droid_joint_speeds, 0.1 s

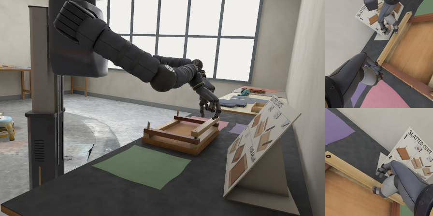R joints 61 1 -72 73 20 -97 91, 605 27 933, 1 2 -100, 87 -50 0, 37, tips 15 21 124, 24 72 125, 7 73 126, -10 40 66, -21 39 60. L joints 65 45 -66 72 96 -61 -44, 628 246 963, 0 0 -100, -50 87 0, 0, tips 15 -39 123, 24 -49 125, 6 -49 125, -10 -41 60, -21 -40 54. Torso joints 762. Base. Camera 304 -1036 1160, 8 98 -19, 100 -6 8

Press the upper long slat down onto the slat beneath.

[0.01, 0.46, -0.15, 0.60, 0.19, 0.13, -0.16, 0.73, 0.000, 0.000, 0.000, 0.000, 0.000, 0.000, 0.000, 0.000, 0.000, 0.000, 0.000, 0.000, 0.000, 0.000, 0.000, 0.03, -0.20, -0.04, -0.10, -0.10, 0.04, 0.10, 1.00, 0.000, 0.000, 0.000, 0.000, 0.000, 0.000, 0.000, 0.000, 0.000, 0.000, 0.000, 0.000, 0.000, 0.000, 0.000, -0.003, 0.000, 0.000, 0.00]
